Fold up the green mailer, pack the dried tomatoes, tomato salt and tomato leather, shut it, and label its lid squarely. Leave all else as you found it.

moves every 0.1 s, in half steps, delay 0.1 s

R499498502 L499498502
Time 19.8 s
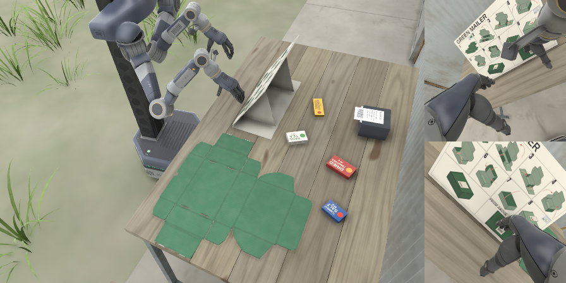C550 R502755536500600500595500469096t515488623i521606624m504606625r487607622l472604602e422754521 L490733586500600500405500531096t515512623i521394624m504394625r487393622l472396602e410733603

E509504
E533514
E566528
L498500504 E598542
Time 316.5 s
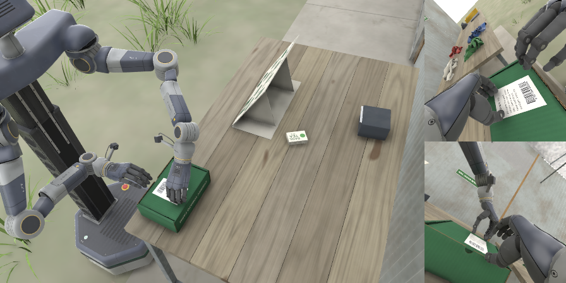C550 R417742411577558472551418473058t515510625i521583625m504583626r487582622l472585610e329720361 L448748405500600500536500593043t514482624i521424625m504425625r487424621l473422609e443678503

R471466445499478516500l500503499 L476510515
R476468445500474518500 L488518506
R477468447500474518500 L495522503
R478468449500474518500e453350453 L498514501
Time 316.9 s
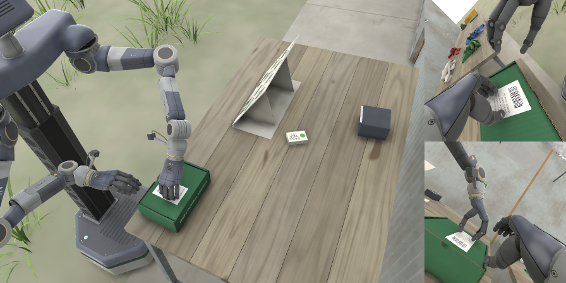C550 R411735399573567484565425484062t515508625i521585625m504585625r487586622l473588609e319693344 L443750408500600500536500593043t514482624i521424625m504425625r487424621l473422609e443679504

R478466449499476516500e439358473 L496502505
R478466449499476516500e410380497 L488488511
R478466449500474518500e394400517 L474476518m500498501
R477466451500472518500e400420530 L462480522m500499500
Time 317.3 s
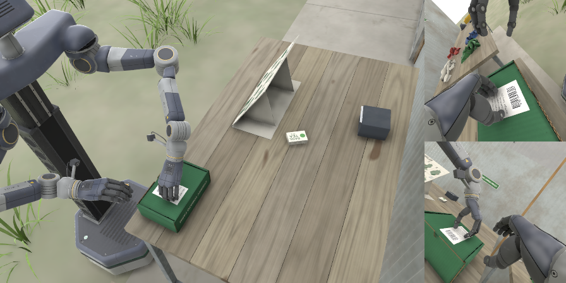C550 R405727386564577499577436499062t515508625i521585625m504585625r487586622l473588609e301666342 L441748409500600500536500593043t514482624i521424625m504425625r487424621l473422609e444677507

R479472455499474516500e411456533 L458498524
R485484472499486512500e447490523 L474516516
R494498489498496505500e481504508 L492524506
Re502504499 L498518501
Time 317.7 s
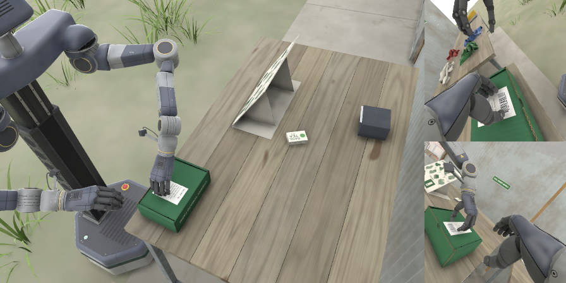C550 R402723380557582506581443508062t515508625i521585625m504585625r487586622l473588609e288660348 L435750412500600500536500593043t515482624i521424625m504424625r487424621l473422609e444677509

hold
hold
hold
hold
R499498503 Lt501499500
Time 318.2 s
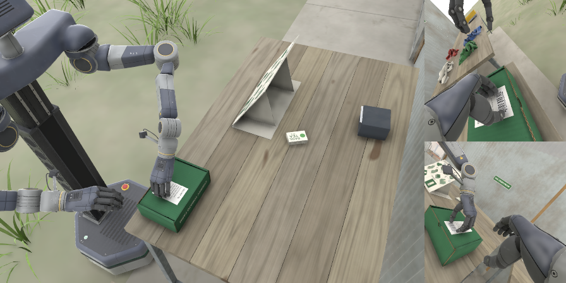C550 R402723380557582506581443509062t515508625i521585625m504585625r487586622l473588609e288660347 L435751412500600500536500593043t515482624i521425625m504425625r487424621l473422609e444677509

hold
L501488506i501500501
L502458512500498500500
L510442533496496500500
L521450566494492501500i500500499
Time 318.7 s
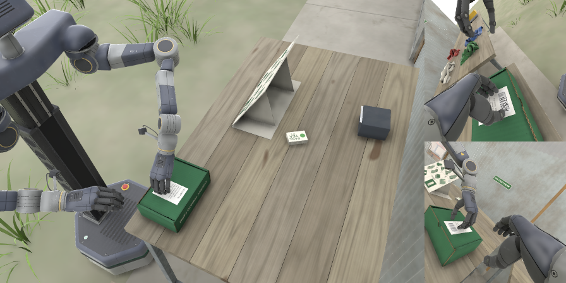C550 R402723380557582506581443509062t515508625i521585625m504585625r487586622l473588609e288660347 L436744415500600499535501594042t515482625i522425626m504424625r487424621l473422609e444673514

L529462589492490502500e482498604
L530466597492490502500
L532468596492490502500
L531468594492490502500
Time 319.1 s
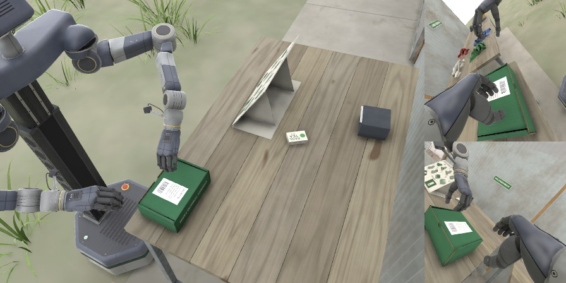C550 R402723380557582506581443509062t515508625i521585625m504585625r487586622l473588609e288660347 L444735438499600492526508596042t515482625i521424625m504424625r487424621l473422609e438672537

L530468592491490505500
L531468594493490504500
L531468594492490502500
L531468594492490502500
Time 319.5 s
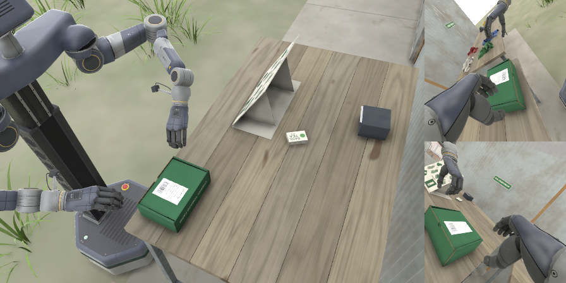C550 R402723380557582506581443509062t515508625i521585625m504585625r487586622l473588609e288660347 L451728458498599484518516597042t515482625i521424625m504424625r487424621l473422609e426673557

L522476572495492503500e456512546
L510490533
hold
hold
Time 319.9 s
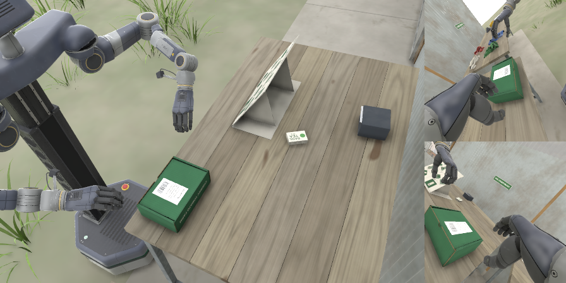C550 R402723380557582506581443509062t515508625i521585625m504585625r487586622l473588609e289660347 L454726465497598483515518597042t515482625i521424625m504424625r487424621l473422609e420675563

hold
hold
L496498502
hold
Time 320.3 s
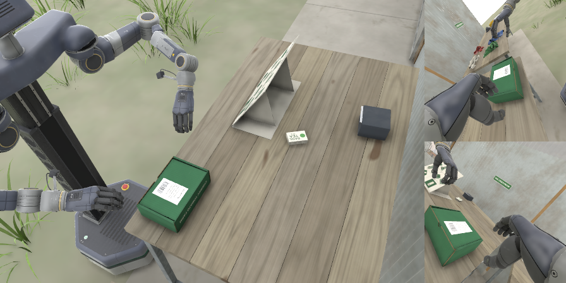C550 R402723380557582506581443509062t515508625i521585625m504585625r487586622l473588609e288660347 L453726465497599483515517597042t515482625i521424625m504424625r487424621l473422609e420674563

hold
hold
hold
hold
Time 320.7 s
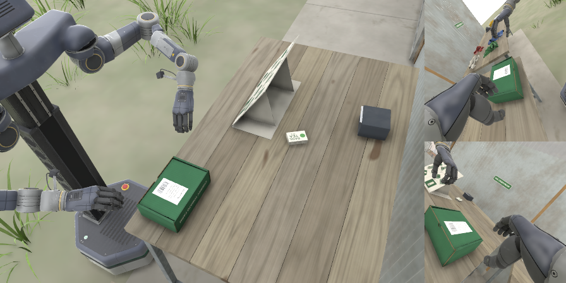C550 R402723380557582506581443509062t515508625i521585625m504585625r487586622l473588609e288660347 L454726465497599483515517597042t515482625i521424625m504424625r487424621l473422609e420674563

hold
hold
hold
hold
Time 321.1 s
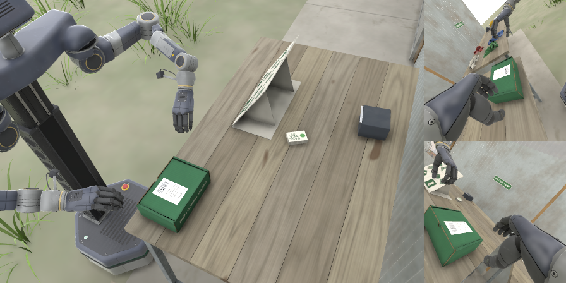C550 R402723380557582506581443509062t515508625i521585625m504585625r487586622l473588609e288660347 L454726465497599483515517597042t515482625i521424625m504424625r487424621l473422609e420674563

done
